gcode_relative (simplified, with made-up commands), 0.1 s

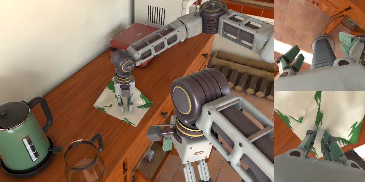R 542 -528 22, 0 -1 -100, -100 9 0, 22. L 505 -56 244, 0 0 -100, 0 -100 0, 112. Camera 684 208 732, -20 -74 -64, -97 25 0

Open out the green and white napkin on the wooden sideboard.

T1 G91 G1 X-0.1 Y-0.2 Z-0.6
